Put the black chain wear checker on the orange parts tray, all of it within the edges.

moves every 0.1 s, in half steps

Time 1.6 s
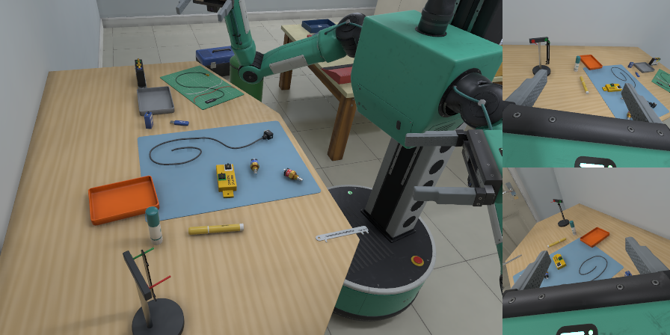C541 R472584505471524407405500530110e514656582 L569586357405522521520494598110e657660352

R503498501 L501498502500500500496
L488502499501498497500
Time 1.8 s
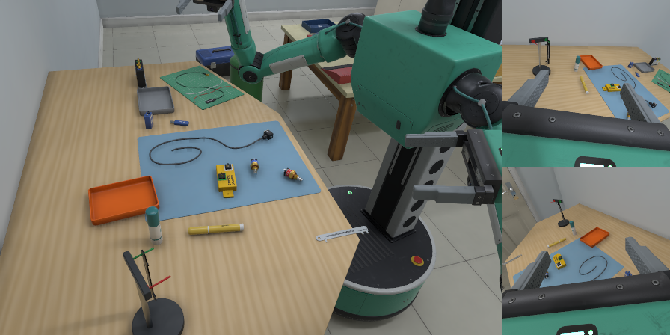C541 R472584505471524408405500530110e514656582 L569586357405522521520494598106e657660352

L466508494502494490492
L439518489505488482500
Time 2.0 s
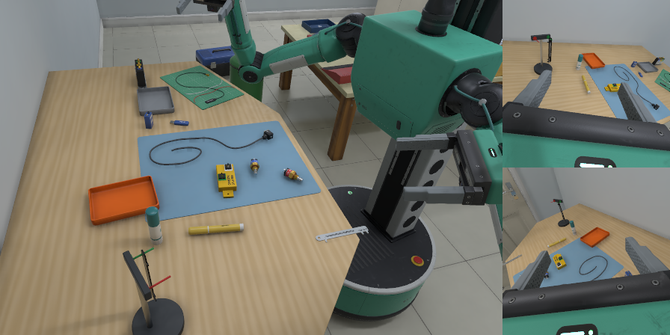C541 R472584505471524408405500530110e514656582 L564588356405526518517492598098e656658351

L416526486509484476490e473456475
L404530488510482473500e451454477
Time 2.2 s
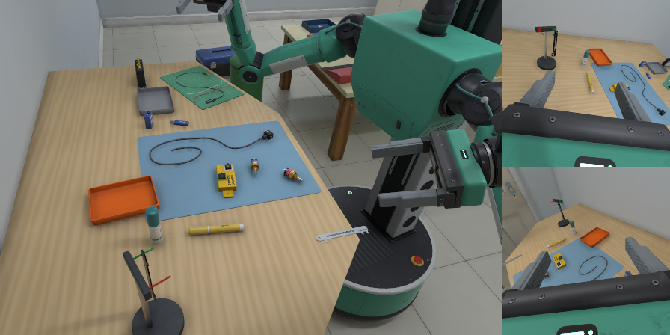C541 R472584505471524408405500530110e514656582 L554591354407535514510487599088e654653348

L399534488508480474490e434454482
L398538491505478473500e424464489
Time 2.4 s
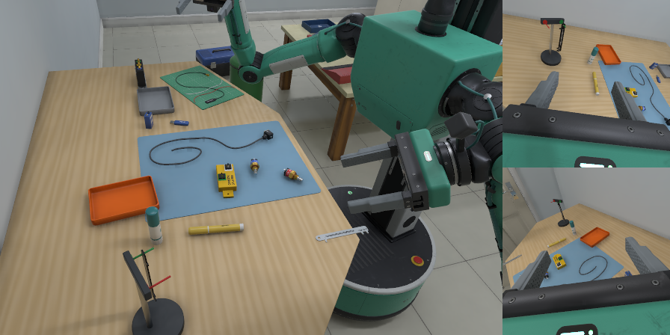C541 R472584505471524408405500530110e514656582 L543595353410544508501484599078e648648346

L400540494503478474489e415472498
L401542496502476477500e406474507
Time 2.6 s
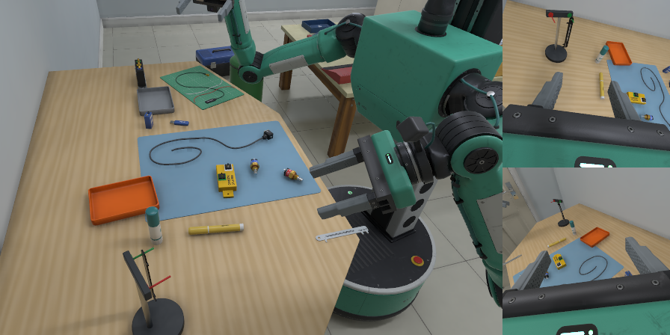C541 R472584505471524408405500530110e513656582 L532599352415552502492483598067e639645346

L402544498501476478489
L402546500499474478500
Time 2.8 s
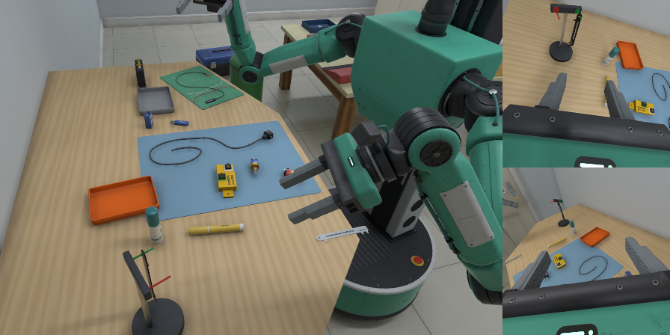C541 R472584505471524408405500530110e514656582 L521605351419559494482484597056e629643347

L404548499498474481489
L406550498495474485500
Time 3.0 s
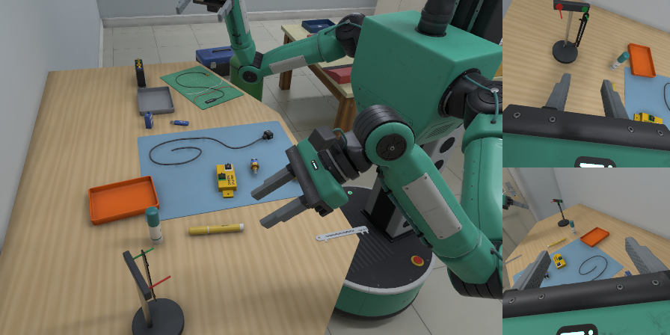C541 R472584505471524408405500530110e514656582 L511610351425564486471487595045e620641349

L408550497492472488500
L406552493489472492500
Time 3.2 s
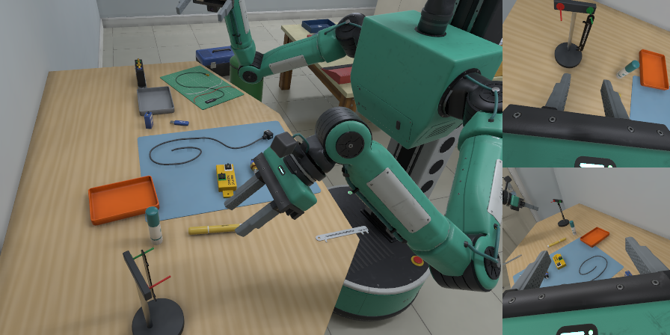C541 R472584505471524408405500530110e514656582 L501615351429567477461491592045e612640352

L408552488487472495500
L411552480487474500500
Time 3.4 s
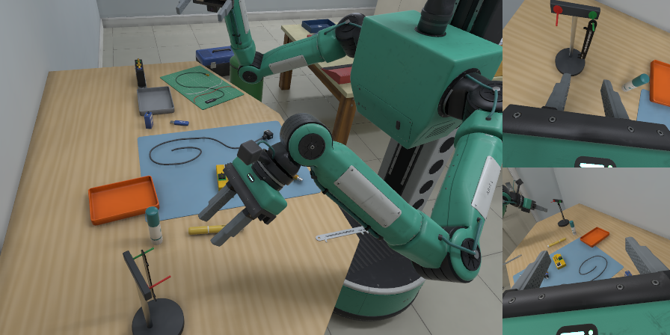C541 R472584505471524408405500530110e514656582 L491621349433567467452496588045e604639356

L415548474486474502500e447494534
R503498501 L432542473488482503500e464478517
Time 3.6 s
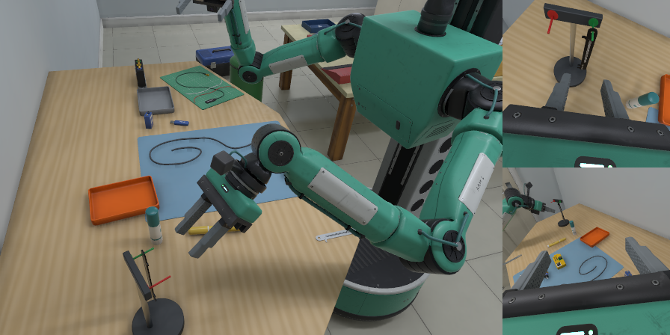C541 R472584505471524408405500530110e514656582 L481627346436565458445499583045e598638360

L451530477493492503500e482474504
L474518483e493480499
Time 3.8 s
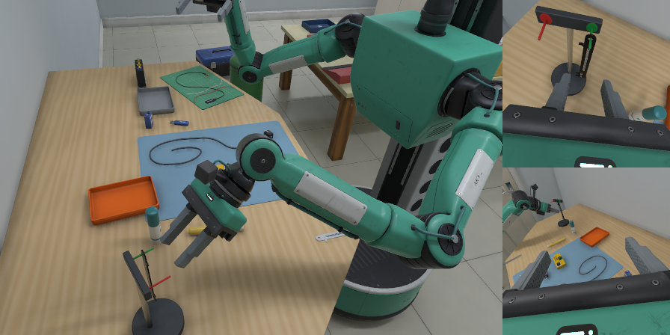C541 R472584505471524407405500530110e514656582 L477630344437563456443500582045e596635360

L492506493
hold
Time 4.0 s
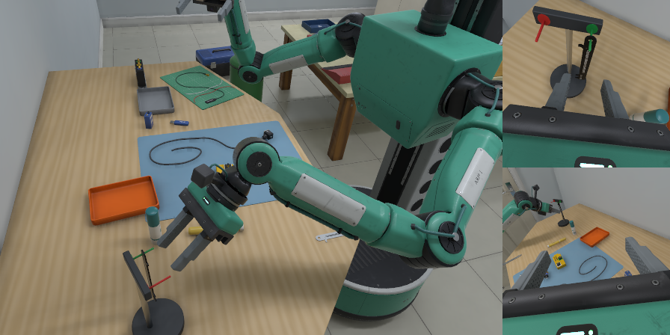C541 R472584505471524407405500530110e514656582 L476630343436563456443500582045e596634360

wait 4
L503496501
hold
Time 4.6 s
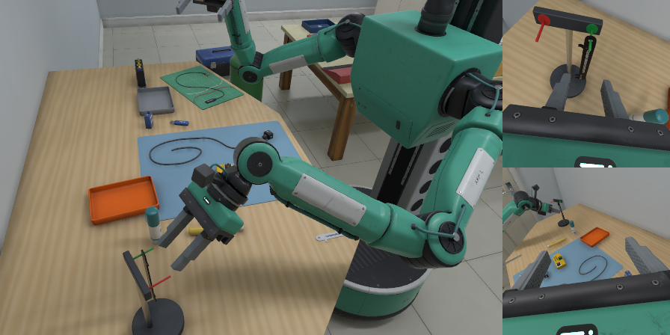C541 R472584505471524407405500530110e514656582 L476630343436563456443500582045e596634360

hold
L501498497
L492508488
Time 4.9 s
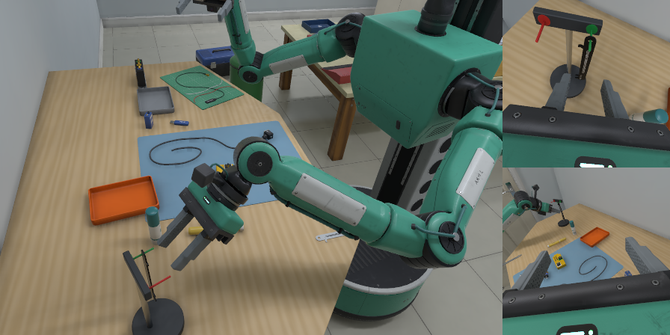C541 R472584505471524407405500530110e514656582 L476630343436563456443500582045e596634360

L483520479501498502500
L480524476
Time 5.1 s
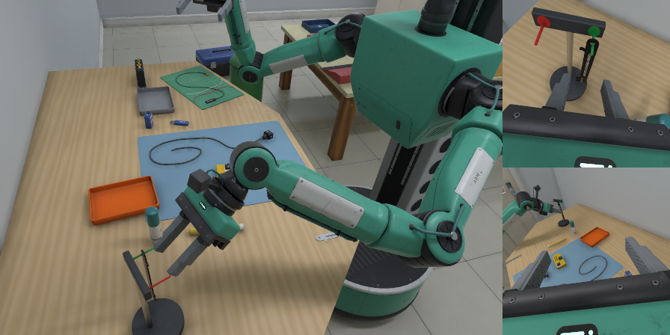C541 R472584505471524407405500530110e514656582 L474632341436563456443500582045e595634360

L479518479
L481510483
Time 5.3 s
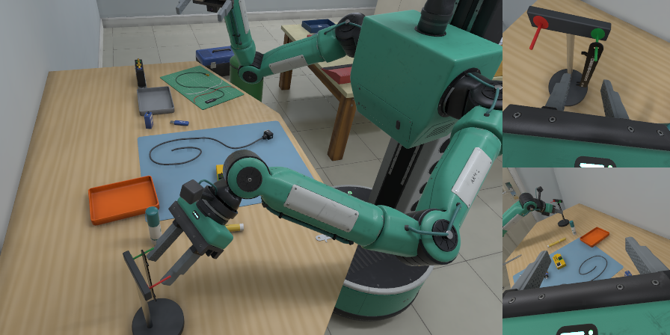C541 R472584505471524407405500530110e514656582 L472634338436563456443499582045e594634362

L485506487
L493502494
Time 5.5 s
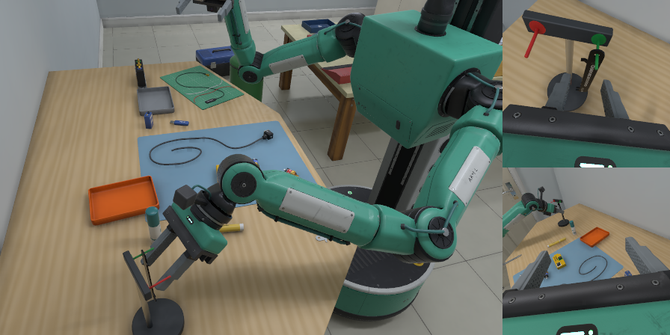C541 R472584505471524407405500530110e514656582 L470635337436563456442499582045e593634362

L499500498
hold
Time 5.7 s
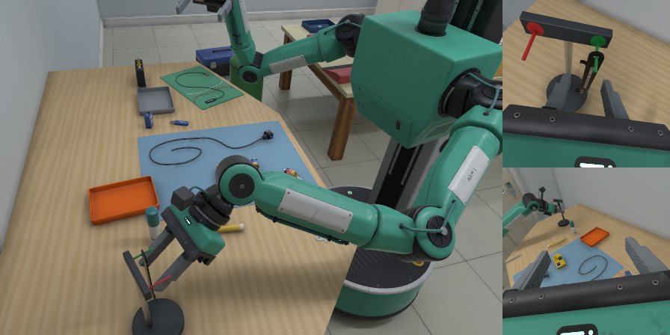C541 R472584505471524407405500530110e514656582 L469635337436563456443500582045e592633363

L503498501500500500460
L503498501500500500460
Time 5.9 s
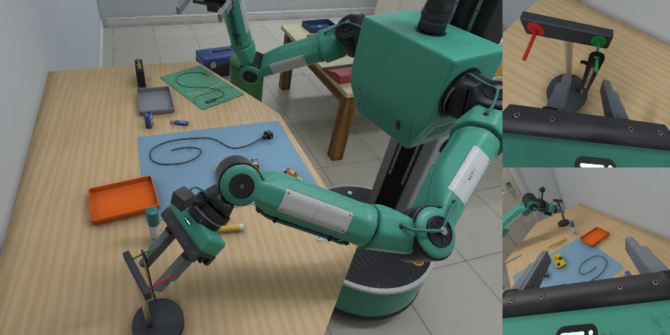C541 R472584505471524407405500530110e514656582 L469636337436563456442500582033e592633363

L503498501500500500467
hold
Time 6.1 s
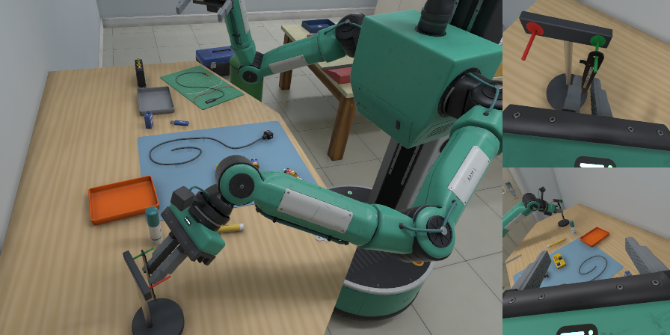C541 R472584505471524407405500530110e514656582 L469636337436563456443500582014e592633363

hold
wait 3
L512496506
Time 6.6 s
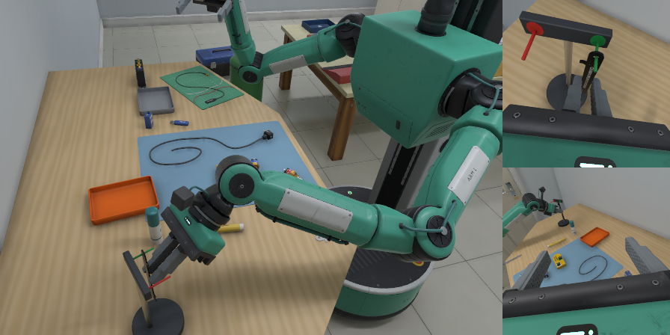C541 R472584505471524407405500530110e514656582 L469635337436563456443500582014e592633363

L522494514
L529494519
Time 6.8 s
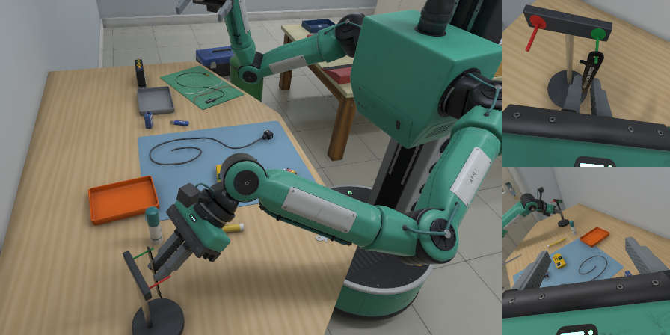C541 R472584505471524407405500530110e514656582 L472635339436563455442500582014e594634362

L532494520500502500500
L529490519495508494500
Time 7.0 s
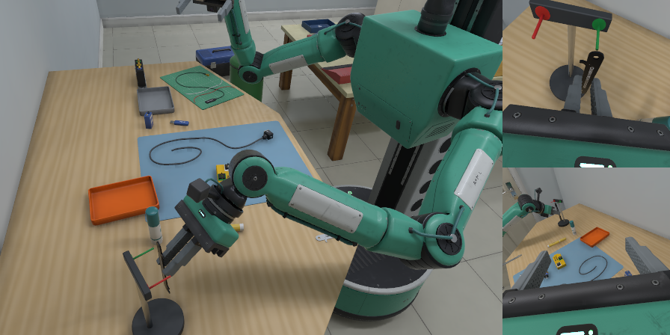C541 R472584505471524407405500530110e514656582 L475635341436563456444500583014e596636360

L525486519488516488500
L522480523483522484500
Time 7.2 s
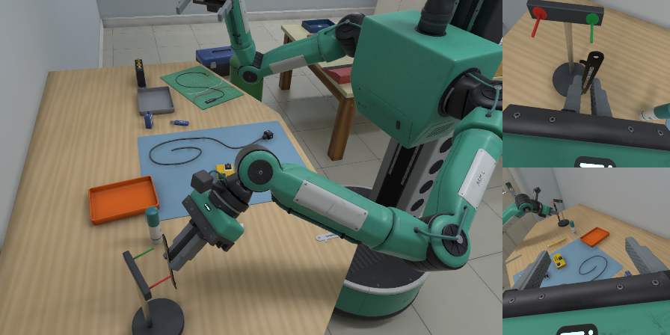C541 R472584505471524407405500530110e514656582 L478633343436564457450508586014e598635359

L518478529483524482500
L512476530482524480500
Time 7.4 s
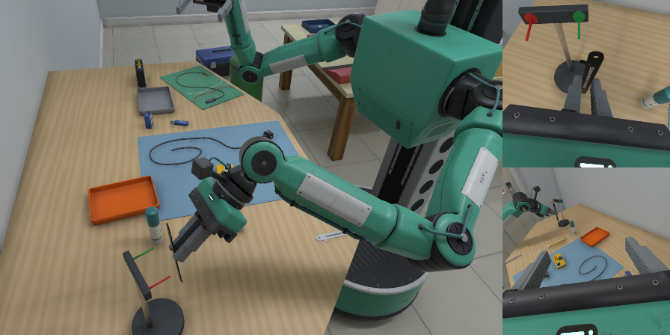C541 R472584505471524407405500530110e514656582 L479631346437565458458517589014e599633358

L506476532480526481500
L500480533481526483500
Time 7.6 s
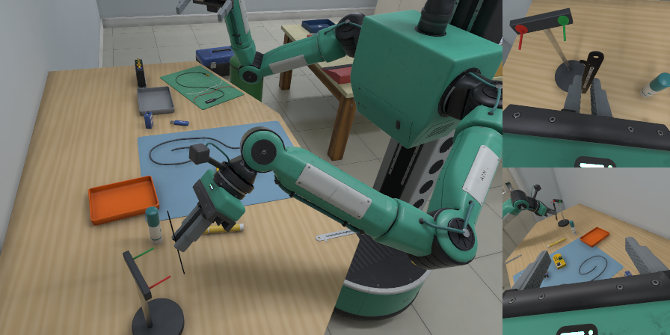C541 R472584505471524407405500530110e514656582 L479629350438567459469527591014e598630357

L496482533481526483500
L490484536483526482500
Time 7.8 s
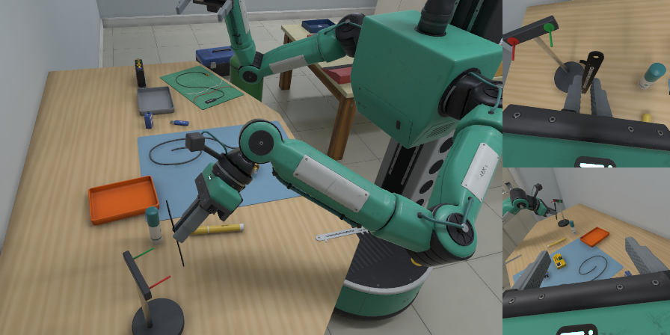C541 R472584505471524407405500530110e514656582 L479627353438568460480536591014e597628357

L488484535483526482500
L485486534481528483500
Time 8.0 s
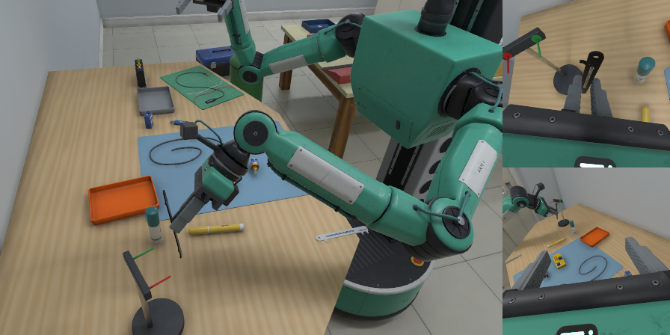C541 R472584505471524407405500530110e514656582 L477626357439569461491543590014e595625358

L482486533481528483500
L481490531482528484500
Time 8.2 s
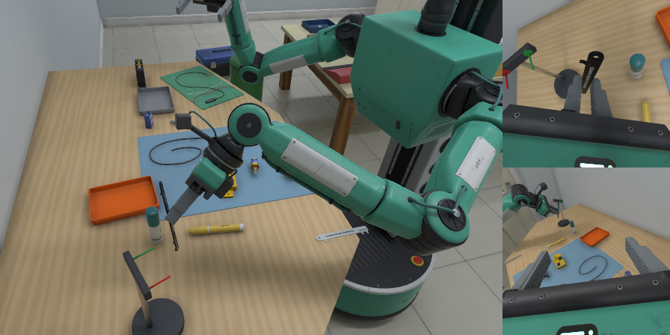C541 R472584505471524407405500530110e514656582 L475625360440571463504549587014e592622360

L480490532482528484500
L479492530482528484500
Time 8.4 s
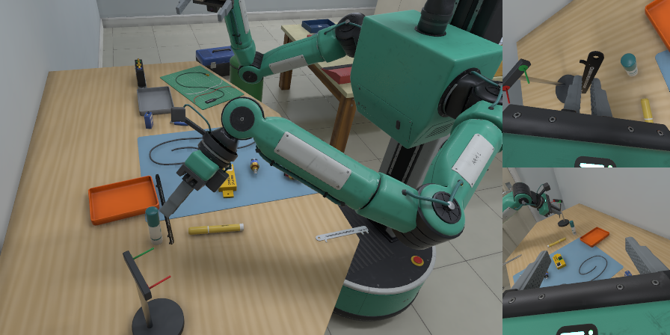C541 R472584505471524407405500530110e514656582 L472624364440572464516555582014e590620361

L479492530482528484500
L479494530482528484500
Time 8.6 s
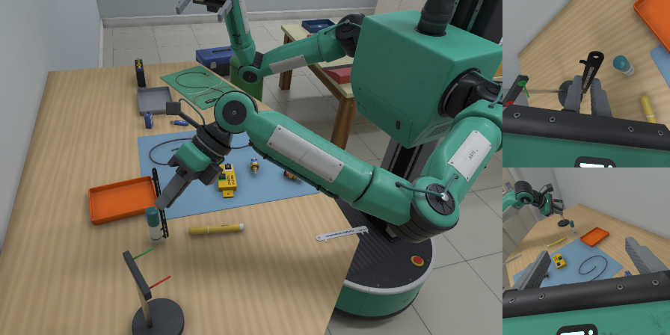C541 R472584505471524407405500530110e514656582 L469624367441573465528559576014e587617363

L478494528481526487500
L476496529481528487500
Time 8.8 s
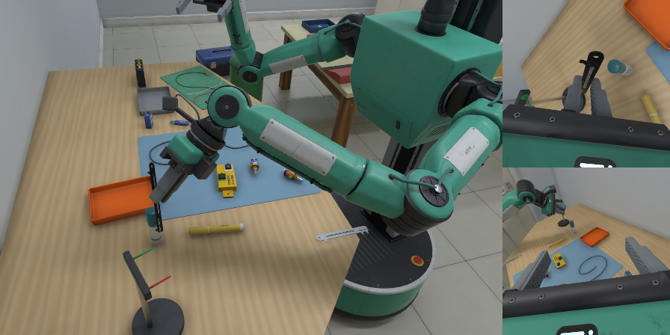C541 R472584505471524407405500530110e514656582 L467623370441573466538563568014e585615365

L473496528482528484500
L473498528482528484500
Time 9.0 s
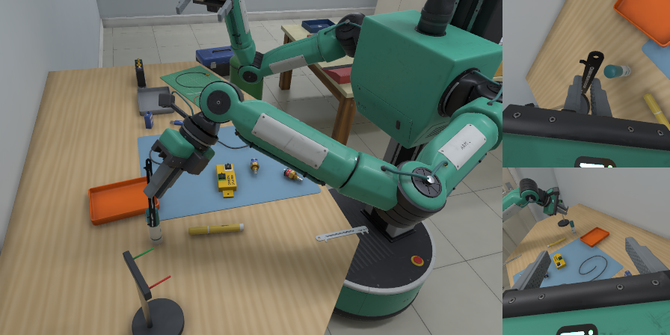C541 R472584505471524407405500530110e514656582 L463623373442575467549564559014e582613368

L474500530481530487500
L475502527481530487500
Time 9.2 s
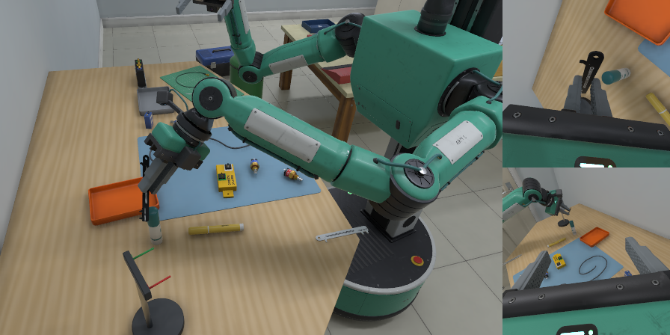C541 R472584505471524407405500530110e514656582 L460624376442575468558565548014e579611371

L475502527482528486500
L475502527483528488500
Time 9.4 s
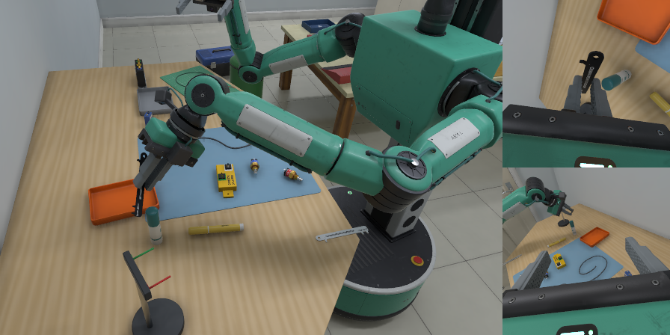C541 R472584505471524407405500530110e514656582 L457624379443576469566565537014e576609374

L475504527481530489500
L474506525481530487500
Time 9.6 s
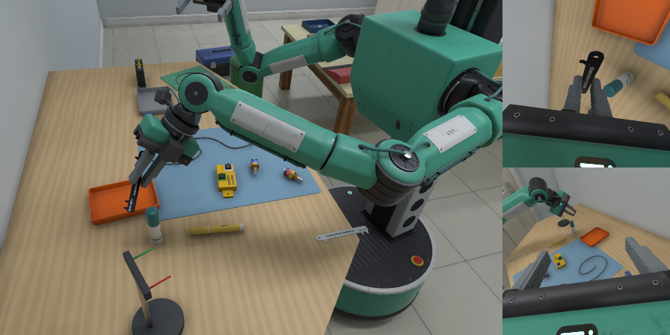C541 R472584505471524407405500530110e514656582 L454625382443576470573564525014e574608377

L474508525481528487500
L475508527481528487500
